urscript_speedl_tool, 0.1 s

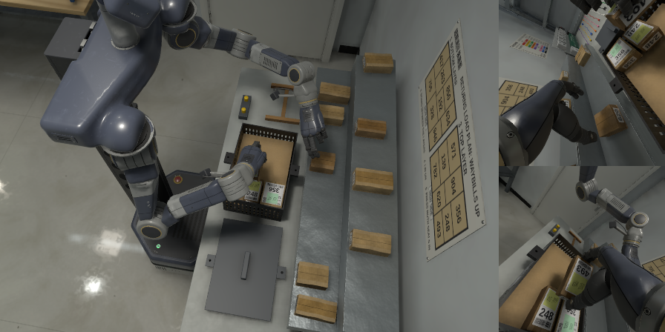R 15 1104 599, 22 95 21, 19 -25 95, 91, tips 16 -6 124, 23 100 125, 7 100 126, -10 43 56, -22 42 51. L 224 1106 685, 41 90 -16, 12 12 99, 84, tips 15 3 124, 24 -97 125, 6 -97 126, -10 -40 66, -22 -39 60. Base. Camera 1312, 0 88 47, 100 0 0

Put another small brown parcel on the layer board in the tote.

speedl(in_tool([0.095, -0.042, 0.078, 0.56, 0.34, 0.07]), a=5) # right
rq_move(53) # right
set_thumb([0.000, 0.000, 0.000]) # right
set_index([0.000, 0.000, 0.000]) # right
set_middle([0.000, 0.000, 0.000]) # right
set_ring([0.000, 0.000, 0.000]) # right
set_little([0.000, 0.000, 0.000]) # right
speedl(in_tool([0.033, 0.013, 0.131, -0.30, -0.30, 0.28]), a=5) # left
rq_move(31) # left
set_thumb([0.000, 0.000, 0.000]) # left
set_index([0.000, 0.000, 0.000]) # left
set_middle([0.000, 0.000, 0.000]) # left
set_ring([0.000, 0.000, 0.000]) # left
set_little([0.000, 0.000, 0.000]) # left
set_base([0.000, 0.000, 0.00])
